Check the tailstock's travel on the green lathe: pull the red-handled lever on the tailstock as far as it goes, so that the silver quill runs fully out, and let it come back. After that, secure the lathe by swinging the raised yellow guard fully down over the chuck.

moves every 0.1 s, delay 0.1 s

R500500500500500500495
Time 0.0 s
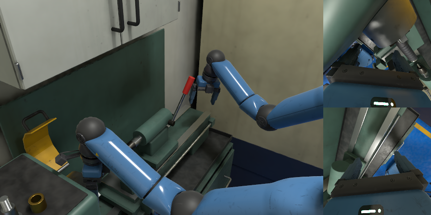C533 R545673529483598514598515513094e597647460 L449671402492600506498494600094e515641357

R501496496501499503500
R502490490502498508487
R503484482503496512500
R503478474505495514489
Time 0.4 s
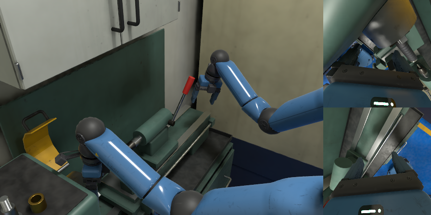C533 R546670526475596515596523515081e599650459 L448671402492600506498494600094e515641357

R501473467506494515500
R498470463506494514490 L501499499
R494467462507494511500
R490465464508494509500
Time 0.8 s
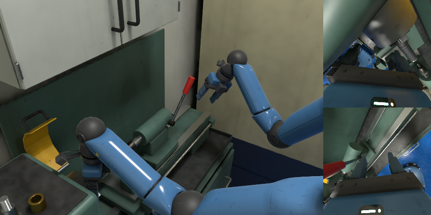C533 R545656509453585522587541528060e606660448 L449671402492600506498494600094e515641357

R483464469508494507500
R478462476509494505500
R476465485509495504500
R478471494507496502500
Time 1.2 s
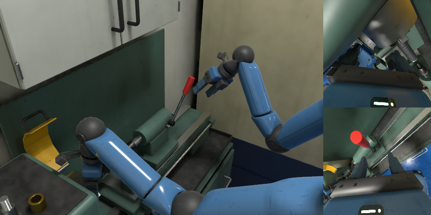C533 R538642499444578528581543540060e603660445 L449671402492600506498494600094e515641357

R485482499505498501500
R494492500502499501500
hold
hold
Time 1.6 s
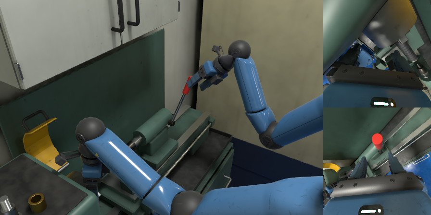C533 R533635499442575531579542545060e598657447 L449671402492600506498494600094e515641357

hold
R500500500
R498501502
R492507509497498498500
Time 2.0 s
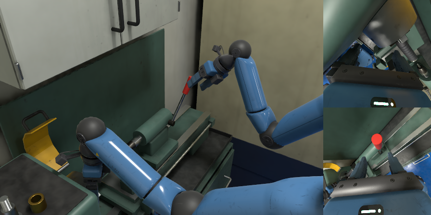C533 R533635499442575531579542545060e598657447 L449671402492600506498494600094e515641357

R487513517493497496500
R485516521492496495500
R485516521492496496460
R488513517494497497460
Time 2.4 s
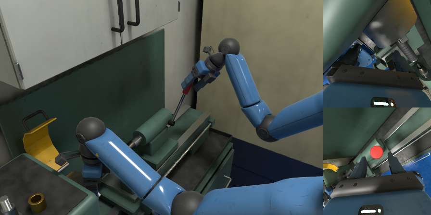C533 R526642507446582519579542544060e595651453 L449671402492600506498494600094e515641357

R492509512496498498460
hold
R500500500500500500460
R500499499500500500467
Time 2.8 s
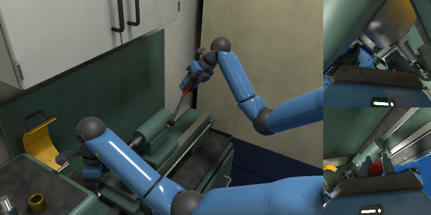C533 R524645511447583515579542544032e593649456 L449671402492600506498494600094e515641357

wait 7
R501499499
hold
hold
R500498498501500499500
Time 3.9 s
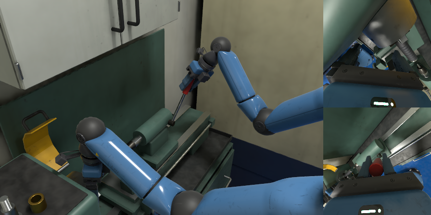C533 R524645511447584514579542544031e593648456 L449671402492600506498494600094e515641357

R497496494504500497500
R493494488509500494500
R489492482513500492500
R487492478514500490500
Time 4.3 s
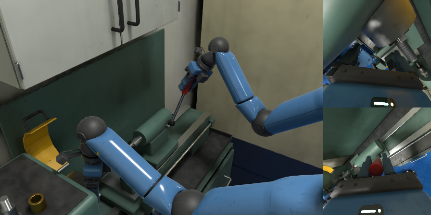C533 R522643508453585524582532548032e589649452 L449671403492600506498494600094e515641357

R485493476515500490500 L499500497
R485495475515500491500
R485497476514500491500
R485499476514500491500
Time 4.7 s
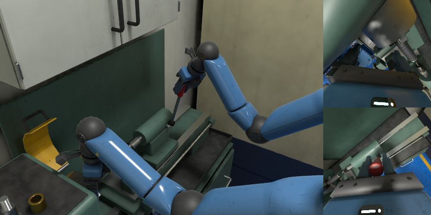C533 R517641500464585540585511552031e584649445 L449671402492600506498494600094e515641357

R485501476514500491500
R485503476514500491500
R485505476515500491500
R485506476515500491500
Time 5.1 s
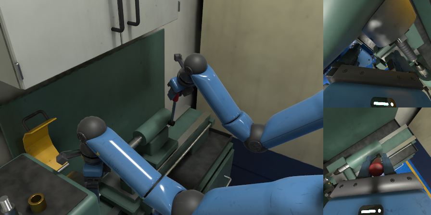C533 R511642491477578559584485552031e578650432 L449671402492600506498494600094e515641357

R486508477514500491500 L499500498
R486509478514500492500
R488509480512499493500
R490508484510499494500
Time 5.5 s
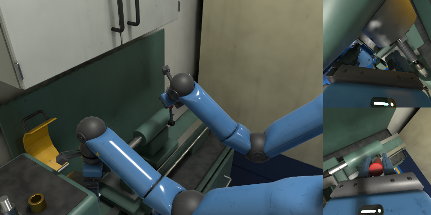C533 R506645484486568572581467548031e576651425 L449671402492600506498494600094e515641357

R493507486
R493508486504500497500 L497501496
R492508485
hold
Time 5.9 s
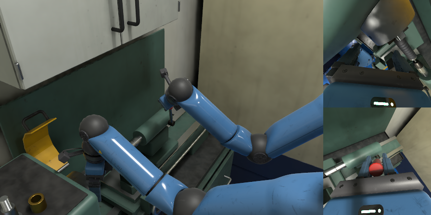C533 R506644484487565575581463546031e576652422 L450670403492599506498494600094e516641357

R493507486502500498500 L495501495
R497504492497500502500
R501499500491500506500
R507495510488501508500
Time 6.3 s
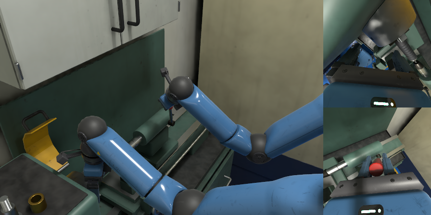C533 R506644484484570570581470549031e576652424 L449671401492600506498494600094e515641356

R512492518486501511500 L500500500
R516492523484501511500 L502499503
R517494524484501510500 L502499503
R516497522485501510500
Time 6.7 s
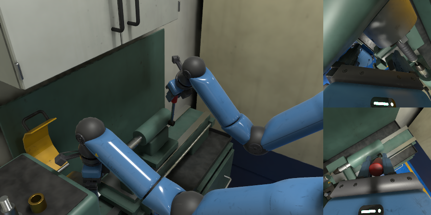C533 R512641493471581551584496554032e579650436 L449671402492600506498494600094e515641357

R514499520485501510500
R513502518485501509500 L498501497
R512503517485501509500 L499501497
R513505518485501509500
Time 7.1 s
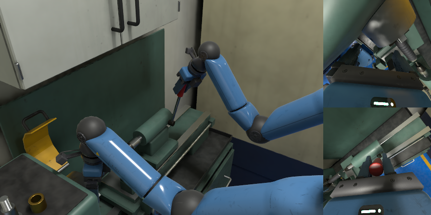C533 R519641503458585531583522552032e586649448 L449671402492600506498494600094e515641357

R513506519485502509500
R511506515488502507500
R508505510492501505500 L499500499
R504503504496501502500
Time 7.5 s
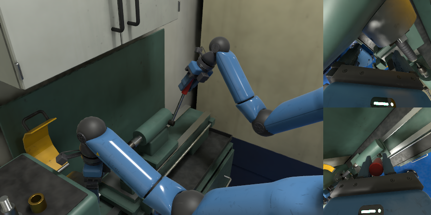C533 R524644510447583516579541546032e593649455 L449671402492600506498494600094e515641357

hold
hold
hold
R499499498500501499540 L498486509506497505490
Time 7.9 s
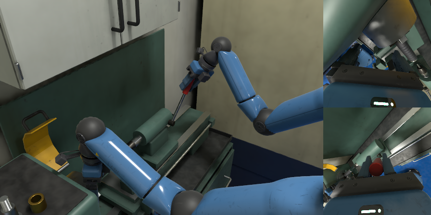C533 R524644511447583515579542545031e593649456 L449671402492600506498494600094e515641357

R499499498500501499540 L495472518512492510475
R500499498500501499540 L490462521517488512500
R500499498500501499540 L485457520519485512460
R499499498501501499540 L481454516520483512500
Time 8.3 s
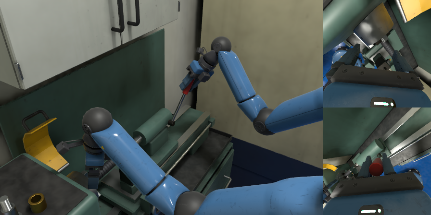C533 R524644510447584514579542545041e593648456 L444655411473593525484470594083e517642357

R499499499501501499540 L478453513521482511460
R500500500500500500539 L475453509521481509469
R502501499500500500500 L473454507521481508473
R507503491 L470457507521482507500
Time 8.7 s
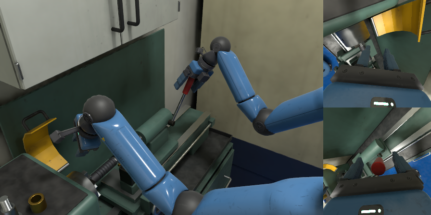C533 R523644510447584515579542545091e593648456 L435637415453579540468443576033e515641357

R512505482 L467459507522482507500
R519510476502501499500 L464462509523483509500
R525514473504502498500 L462465511523485510500
R527517477507504496500 L467474512520489510500
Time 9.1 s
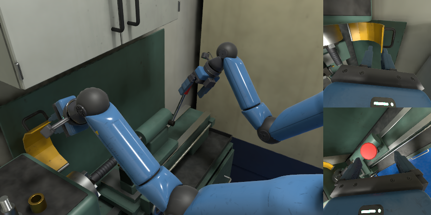C533 R532649500449584519581539545094e599657447 L418618420432554549461416538027e511636357

R528518484509506495500 L474482512515493509500
R529521490511507494500 L486492509508496506500
R530522493511507494500 L496498504
R527520494507505496500
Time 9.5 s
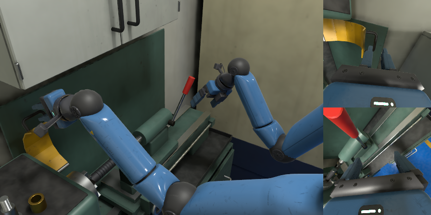C533 R543656495457584534587527542094e605664437 L411613424424541551466409522027e511635358

R521516496504502498500
R512509498
R504503499
hold
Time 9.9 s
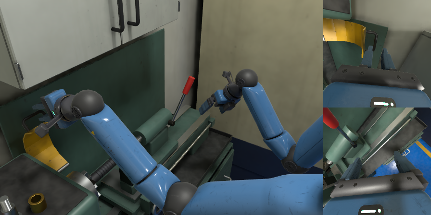C533 R550662494460583540589522541094e613669429 L411613423424540551467409523027e511635358

hold
hold
L491506506
L482512513
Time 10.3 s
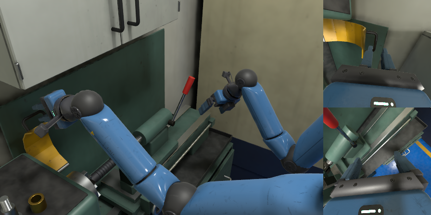C533 R550662494461583540589522541094e613669429 L410614424424540551467409523027e511635358

L479515516
L479515516500500500473
L482512513
R500500500 L488507509
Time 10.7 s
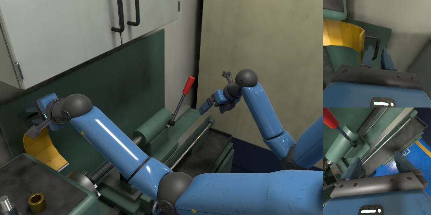C533 R550662494461583540589522541094e613669429 L401621431424541551466409523027e508629361

L495503504
hold
hold
hold
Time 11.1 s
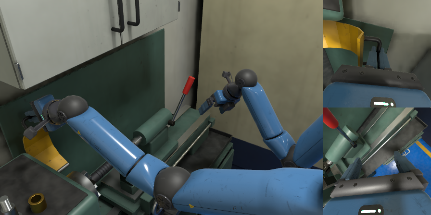C533 R550662494461583540589522541094e613669429 L399622432424541551467409524010e506626362

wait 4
L501496499
hold
hold
L513493491
L525491483
L537492476
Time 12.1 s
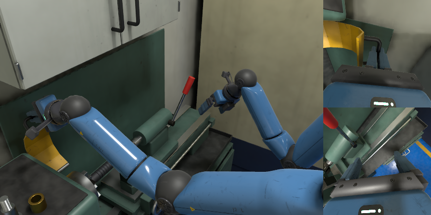C533 R549662494461583540589522541094e613669429 L403621429424541550467409524010e509632360

L545494470501500498500
L549500468499500495500
R502499499500501500500 L548507468498500493500
R502499499 L546514469497500491500
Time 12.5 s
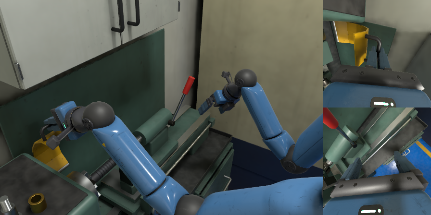C533 R550662494461583540589522540094e613669429 L422623416425545548463411527010e519646354

L545520470496500489500
L543527471494500487500
L541533473494500486500
L536539476493500487500
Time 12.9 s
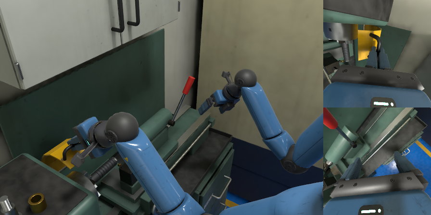C533 R550662494461583540589522540094e613669429 L440634404434561543450421535010e527655348

L532543479494500488500
L527548482494500489500
L522549485495500491500
L515543489497500494500
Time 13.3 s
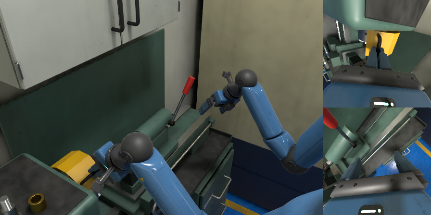C533 R550662494461583540589522540094e613669429 L453654396444573538439432541010e537663341

L509535493498500497500
L506527496
L503520497
L502511499
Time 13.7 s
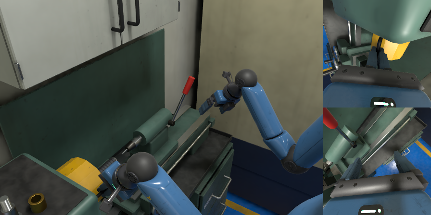C533 R550662494461583540589522540094e613669429 L456666394445575537438434541010e544667337

hold
hold
L500506500499500499520
hold
hold
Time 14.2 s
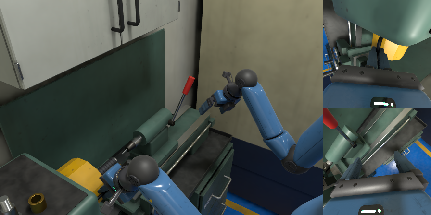C533 R550662494461583540589522540094e613669429 L456667394445575537437434541018e544667336

L499502500
L500498499499500500540
L505492496500500500540
L512484494500500500540
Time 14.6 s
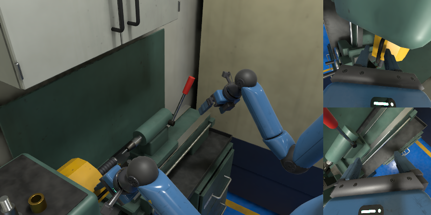C533 R550662494461583540589522540094e613669429 L456667393446575537437434542058e545667336

L518478490500500500536
L522474488499500499500
L524474487498500497500
L525476488497500495500
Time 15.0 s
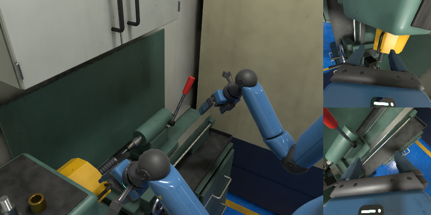C533 R550662494461583540589522540094e613669429 L466656388447577536436436543085e545667336

L522481491497500495500
L518486494498500496500
L510492497
hold
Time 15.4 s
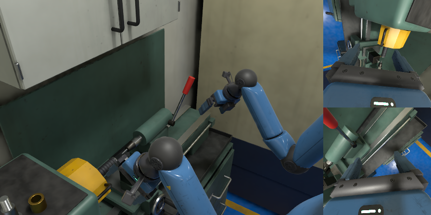C533 R550662494461583540589522540094e613669429 L473650385451581533433441544094e543666338

hold
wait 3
L500501501
hold
hold
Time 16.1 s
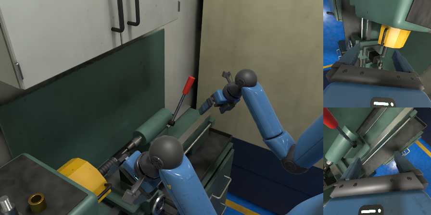C533 R550662494461583540589522540094e613669429 L473650386451581533433441545094e543666338

hold
hold
hold
hold
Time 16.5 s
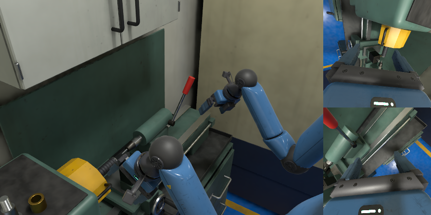C533 R550662494461583540589522540094e613669429 L473651386451581533433441545094e543666338

L500500500
hold
hold
hold
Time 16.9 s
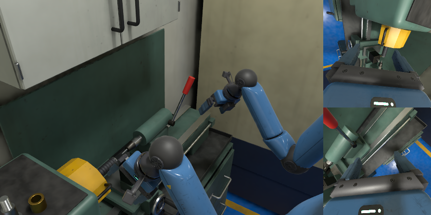C533 R550662494461583540589522540094e613669429 L473651386451581533433441545094e543666338

done
